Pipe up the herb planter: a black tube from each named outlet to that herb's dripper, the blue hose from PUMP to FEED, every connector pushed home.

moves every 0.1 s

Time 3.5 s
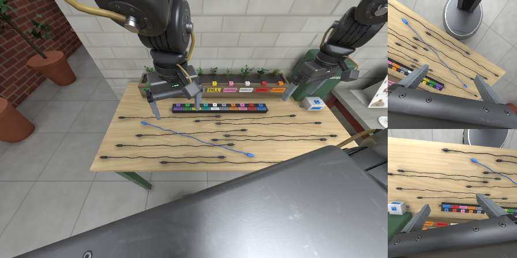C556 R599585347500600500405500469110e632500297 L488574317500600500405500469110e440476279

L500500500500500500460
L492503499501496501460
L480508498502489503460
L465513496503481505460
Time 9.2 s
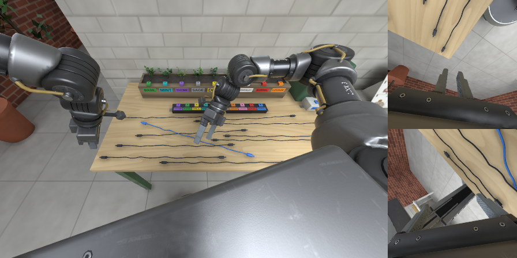C556 R509616315462571441546570555110e597554345 L408606306459590487530500405022e400499290

R501505498520464504500e455457516
R507505504519466500500e455455511
R512504510519469496500e456453506
R517503517519473493500e458453500
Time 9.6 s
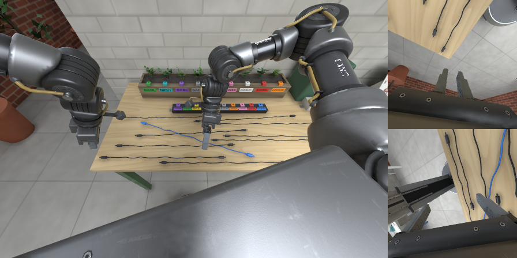C556 R512618317493588453505547588110e578534350 L408606306459590487530500405022e400499290

R521500524519477490500e462456496
R524496530520481487500e462457492
R525492533520484486500e465461490
R524488533519486486500e469465488
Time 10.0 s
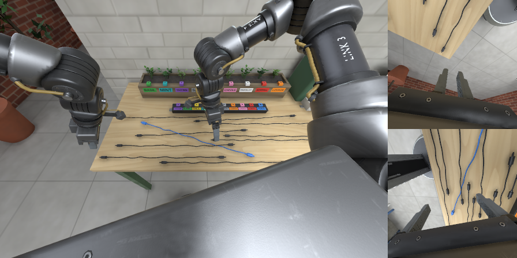C556 R522616330519596482485521597110e562517347 L408605306459590487530500405022e400499290

R521485531517488487500e473471488
R518483528515490488500e477474488
R516483525512492490500e480477488
R513485520510494492500e484481489
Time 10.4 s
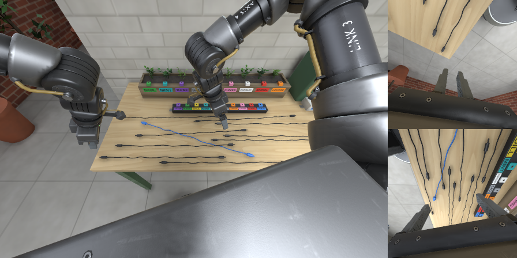C556 R530609342535593505473505596110e553505342 L408606306459590487530500405022e400499290

R510487516508495493500e487487491
R506491510505496495500e491492494
R503495506503498497500e495495497
R501498502
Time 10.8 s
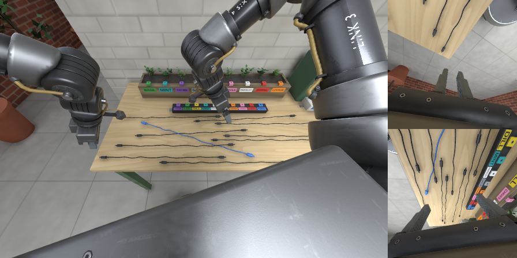C556 R532605346540591513469500595110e549501339 L408605306459590487530500405022e400499290

hold
hold
B500500498
B502500488
B505500471
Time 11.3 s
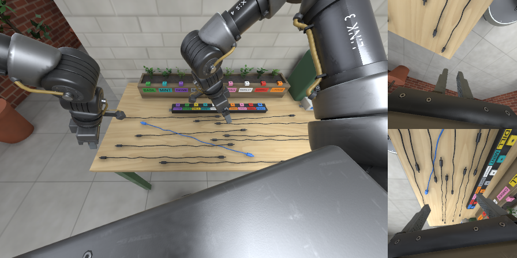C556 R532605346541590513469500595110e549501340 L408605306460590487530500405022e400499291

R502501501 L502500501 B508500454
L503500503500500500500 B510499442
R503501501 B510499438
B509499442
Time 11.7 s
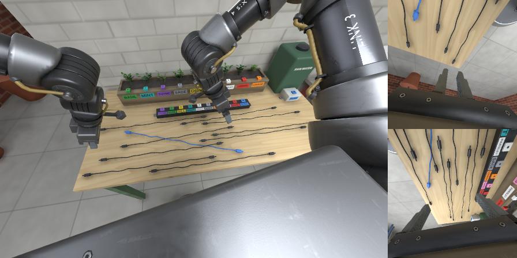C556 R532606345541591513469500595110e549501339 L408606306460591487530500405022e400499290

B507500455
B505500471
L498500498
R498500500 L498500498
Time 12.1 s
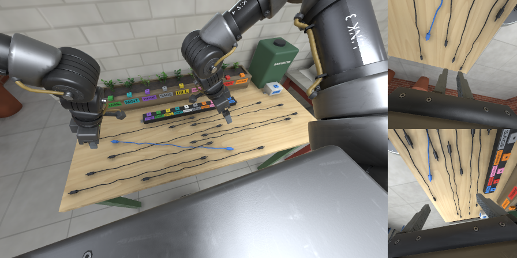C556 R532606345540591513469500595110e548501339 L408605306459590487530500405022e400499290

R498500500
hold
hold
hold
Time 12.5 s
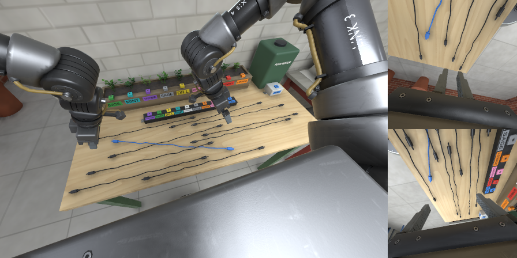C556 R532606346541590513469500595110e549501339 L408605306460591487530500405022e400499290

R493507507500500500460 L489506506
R484514514500500500460 L476513513
R474521522500501500460 L463521521
R468526528500501500460 L455526527500501500500e475529503
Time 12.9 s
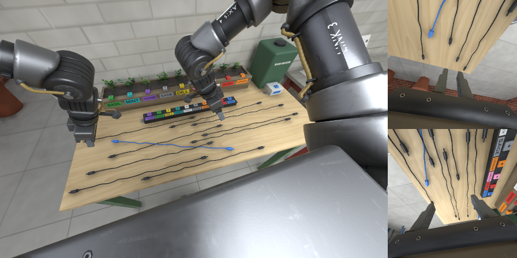C556 R526611351540591513470500595078e542506341 L399610311460591487531500405022e395504291

R467529530500501500460 L452528529e473534502
R467528530500500500460 L452528528
R468528529501500500472 L452528528501501500500e479535501
R468529529 L452527528e481538502
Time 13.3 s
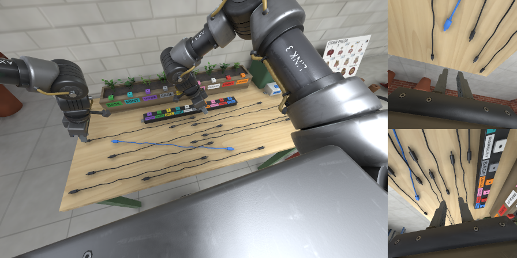C556 R512623363541590512471501596023e528520342 L379622322460591487530499404022e385518292

R468531529501501501500 L452529528e484541502
R468533528 L453531528501501501500e489545504
R474539524e471551494 L460538524e495549506
R481541518e479557494 L468542519500502500500e500549507
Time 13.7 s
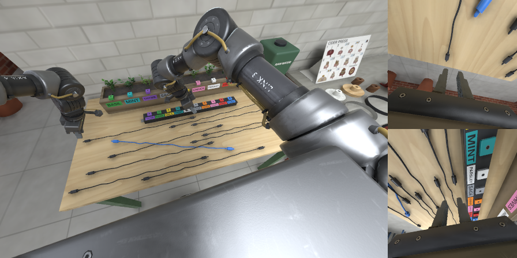C556 R500635374541591511472500596022e514538340 L362634332460591487529500404022e381537294

R491534509 L483536511e502540505
R498523503 L495525504e502524504
R501512500 L500513501
R501505499 L501506500501500501500
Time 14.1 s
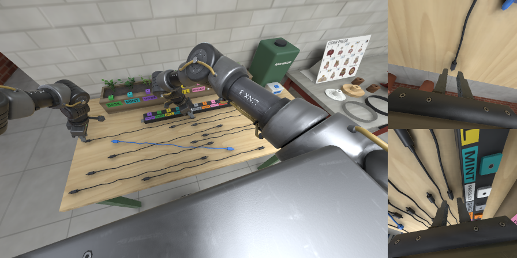C556 R497648377541591512472500596022e510551338 L355648336460591487528499404022e382549295

R500502499
hold
hold
L500500500
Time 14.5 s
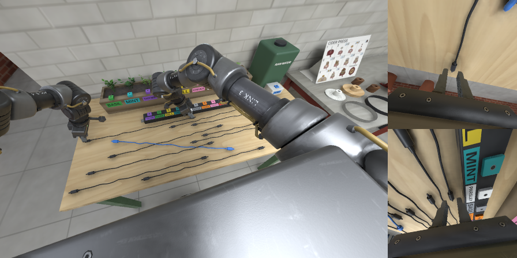C556 R497649377540591512472500596022e510551338 L355649336459590488528500404022e382550295

hold
hold
R500507500500501500500 L501507499
R500514499 L501514498e498515497
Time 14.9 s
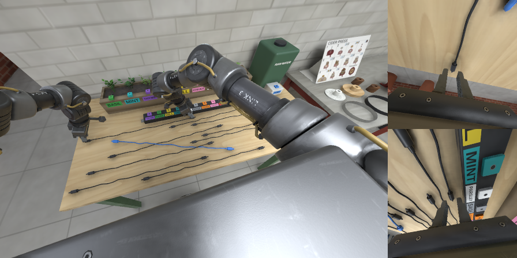C556 R497649377540591512472500596022e510552338 L355649336459590488528500404022e382551296

R500516499e498519498 L500516499
R500513500e498518499 L499513500
R501508500500500500500 L500507500
hold
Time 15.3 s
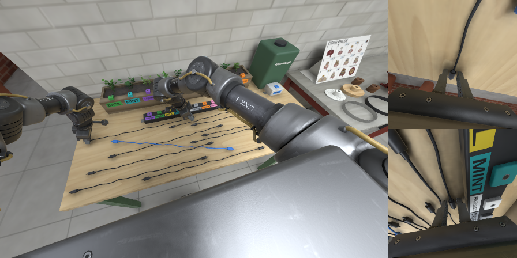C556 R497655377541591511473500596022e509559337 L355655336459590488528500404022e383556295

hold
hold
R499500500500500500478 L500500500500500499478
R500500500
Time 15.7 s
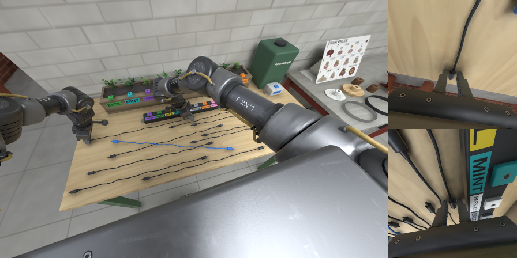C556 R497655377541591511473500596022e509559337 L355655336460591488528500404022e383556295

hold
hold
hold
hold
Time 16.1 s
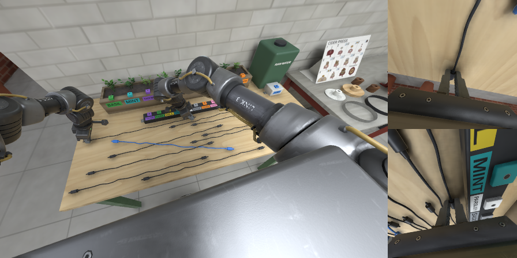C556 R497655377541591511473500596012e509559337 L355655336460591488528500404012e382556295

R500498500 L500497500501500500500
R499490500500502502500 L500486501503499498500
R498480501501503506500 L500472502505497496500
R492469502503506512500 L498456506508494492500
